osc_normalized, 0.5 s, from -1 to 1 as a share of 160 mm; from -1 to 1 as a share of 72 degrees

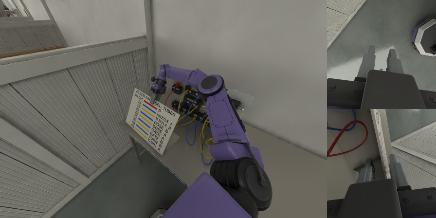R 603 -353 245, -8 50 -86, -13 85 50, 30. L 535 566 382, 19 -19 -96, -71 -71 0, 25. Base. Head -38 42. Camera 116 -51 698, 58 -46 -67, -62 -79 0

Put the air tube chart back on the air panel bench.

[0.013, -0.059, 0.106, 0.001, 0.002, 0.000, 0.36, 0.000, 0.000, 0.000, 0.000, 0.000, 0.000, 0.47, 0.000, 0.000, 0.000, 0.000, 0.000]
